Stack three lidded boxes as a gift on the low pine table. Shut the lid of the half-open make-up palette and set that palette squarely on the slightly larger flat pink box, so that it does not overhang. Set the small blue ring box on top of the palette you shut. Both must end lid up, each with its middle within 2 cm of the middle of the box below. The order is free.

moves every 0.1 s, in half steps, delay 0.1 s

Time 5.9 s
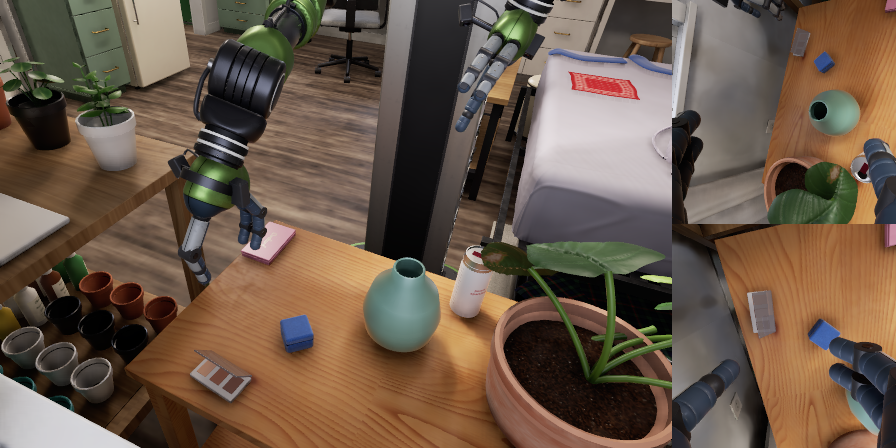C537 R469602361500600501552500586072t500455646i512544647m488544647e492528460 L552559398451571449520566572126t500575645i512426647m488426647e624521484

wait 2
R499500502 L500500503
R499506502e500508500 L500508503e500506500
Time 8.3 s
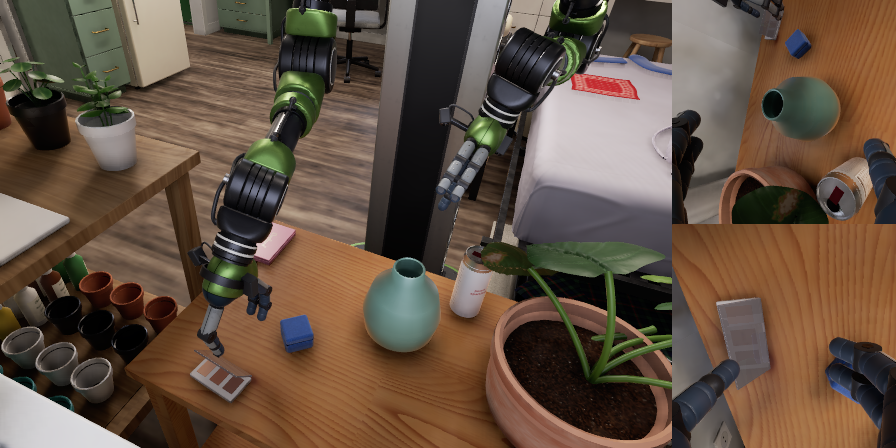C537 R469641361500600500552500586072t500455646i512544647m488544647e492566460 L552599398451571449520566572126t500575645i512426647m488426647e625559484

hold
hold
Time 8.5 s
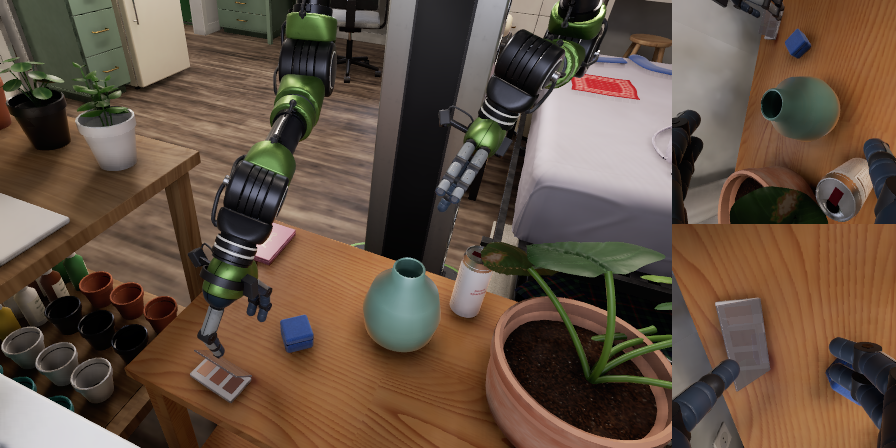C537 R469642361500600500552500586072t500455646i512544647m488544647e492568460 L552599398451571449520566572126t500575645i512426647m488426647e625560484

hold
L500500500
hold
R499502502
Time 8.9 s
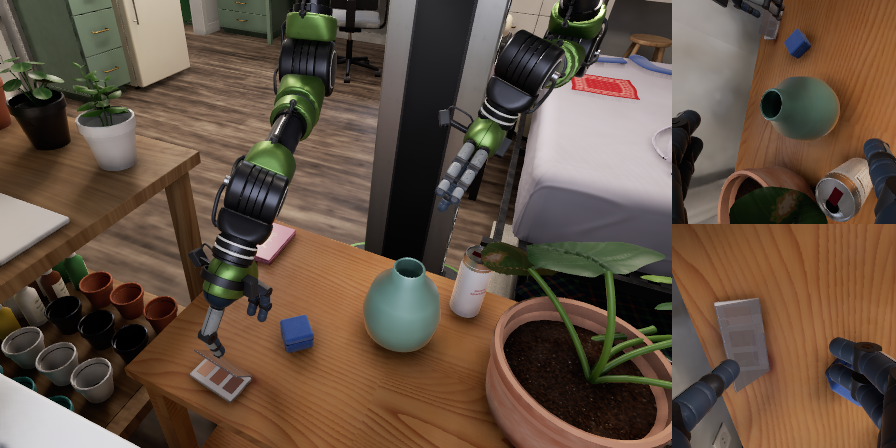C537 R469642362500600501552499586072t500455646i512544647m488544647e492568460 L552599398451571449520566572126t500575645i512426647m488426647e625560484

R499504502
R496508502
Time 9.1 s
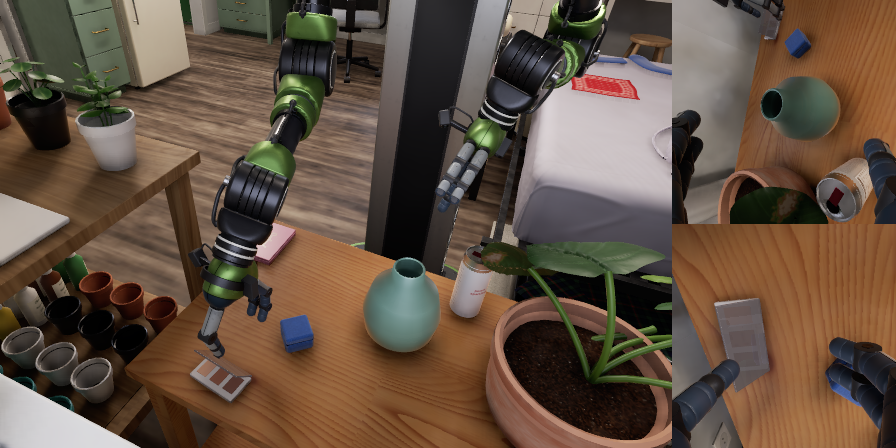C537 R469642361500600501552499586072t500455646i512544647m488544647e492568460 L552599398451571449520566572126t500575645i512426647m488426647e625560484

R496510502
R496512502
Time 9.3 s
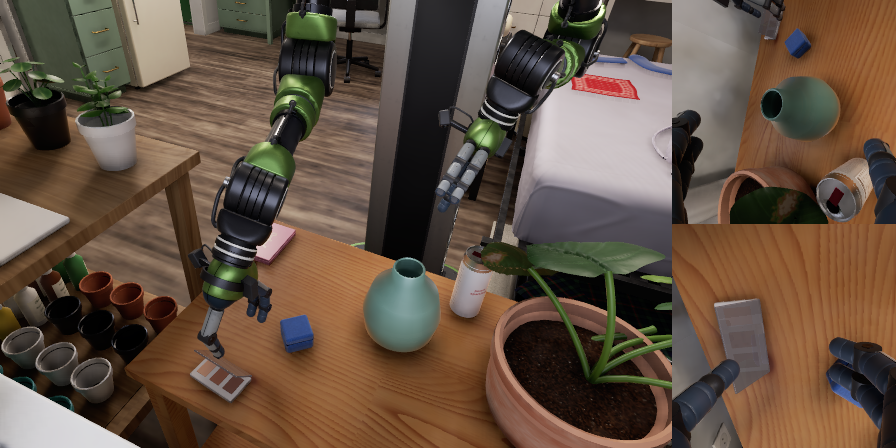C537 R469642361500600500552500586072t500455646i512544647m488544647e492568460 L552599398451571449520566572126t500575645i512426647m488426647e625560484

R494512501
R496512499497500500500
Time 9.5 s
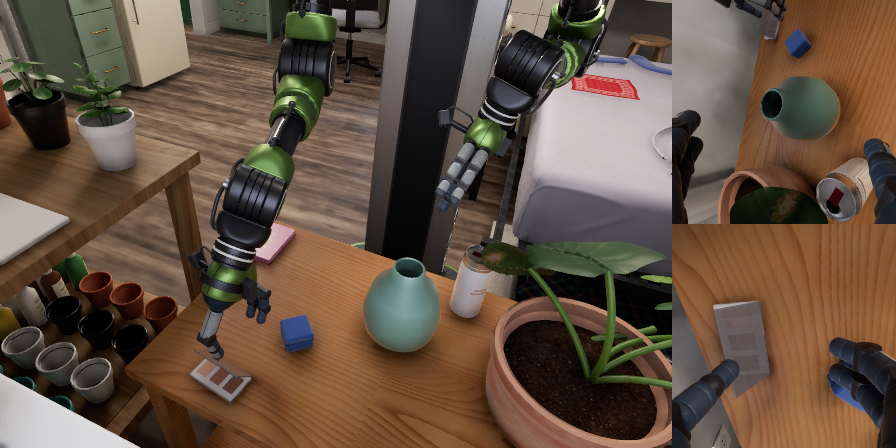C537 R469644362500600501552499586072t500455646i512544647m488544647e491568459 L552599398451571449520566572126t500575645i512426647m488426647e625560484

R496512499
R497512498
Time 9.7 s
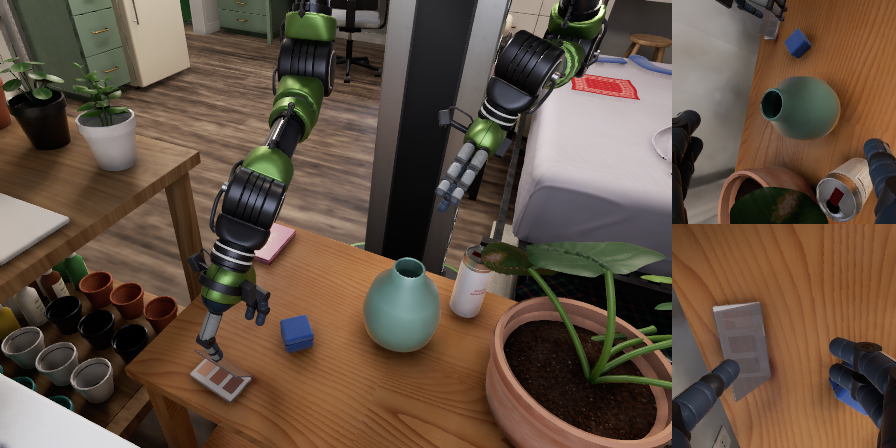C537 R468645361500600500552500586072t500455646i512544647m488544647e491568459 L552599398451571449520566572126t500575645i512426647m488426647e625560484

R498510496500500500500
R496510495
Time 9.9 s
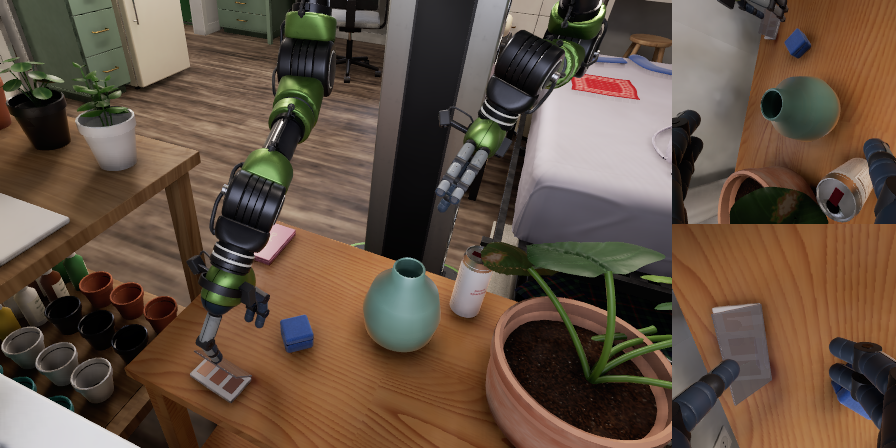C537 R468646361500600500552500586072t500455646i512544647m488544647e491568459 L552599398451571449520566572126t500575645i512426647m488426647e625560484

R498512496
R497512498
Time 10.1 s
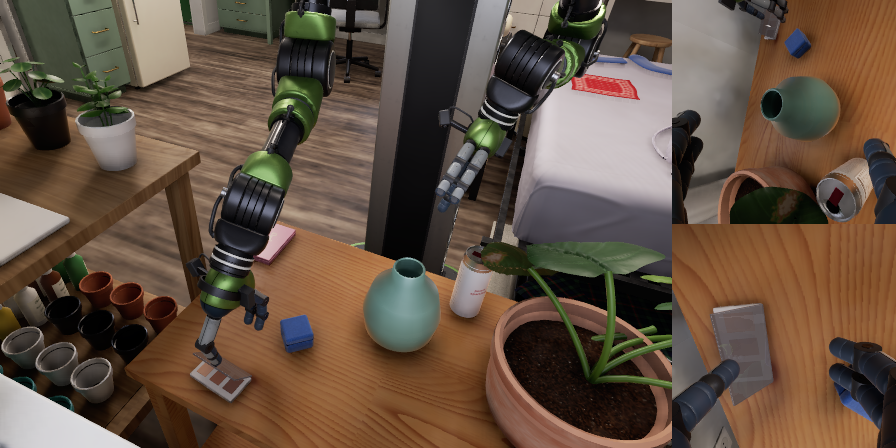C537 R468647361500600500552500586072t500455646i512544647m488544647e491567458 L552599398451571449520566572126t500575645i512426647m488426647e625560484

R498512499
R498512499
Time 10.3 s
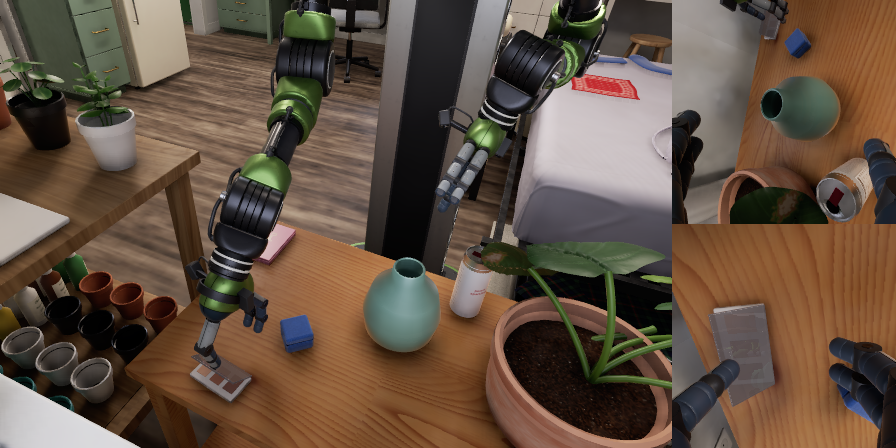C537 R467648360500600500552500586072t500455646i512544647m488544647e491567457 L552599398451571449520566572126t500575645i512426647m488426647e625560484

R498512499
R498512499
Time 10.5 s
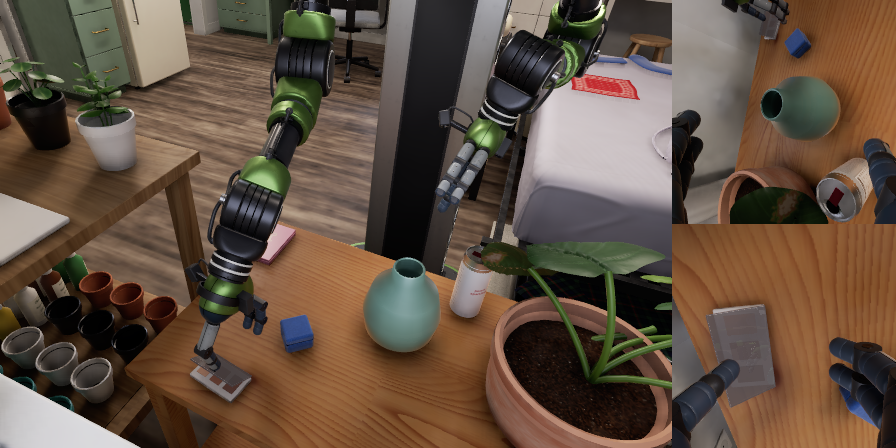C537 R467649360500600500552500586072t500455646i512544647m488544647e491567456 L552599398451571449520566572126t500575645i512426647m488426647e625560484

R498512496
R500512497
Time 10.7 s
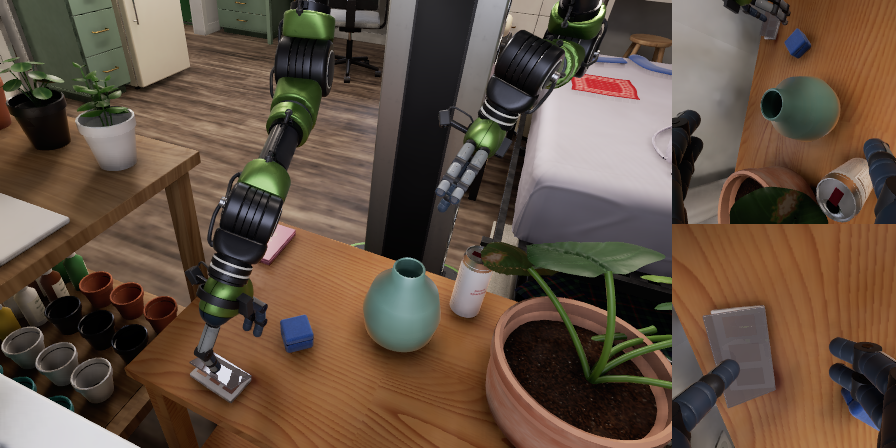C537 R467650360500600500552500586072t500455646i512544647m488544647e490566456 L552599398451571449520566572126t500575645i512426647m488426647e625560484

R498512499
R500510500
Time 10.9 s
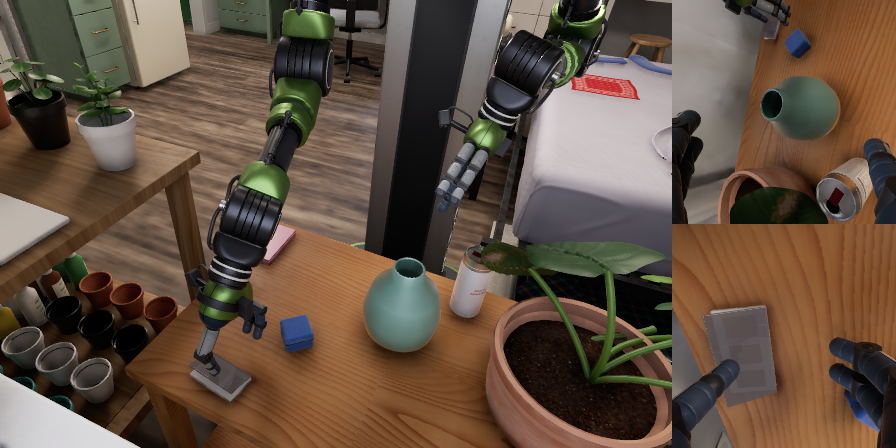C537 R467651359500600500552500586072t500455646i512544647m488544647e490566455 L552599398451571449520566572126t500575645i512426647m488426647e625560484

R499510502
R500508500
